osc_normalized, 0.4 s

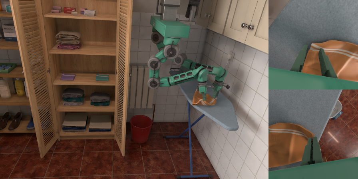R 300 -349 945, 26 -15 -95, -50 -87 0, 2. L 467 -209 905, 8 6 -99, -78 -61 -10, 36. Base. Camera -448 -1680 1705, 11 89 -44, 99 -9 6

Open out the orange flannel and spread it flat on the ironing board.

[0.000, 0.000, 0.000, 0.000, 0.000, 0.000, 1.00, 0.007, -0.009, -0.046, 0.000, 0.000, 0.000, 0.30, 0.000, 0.000, 0.000]
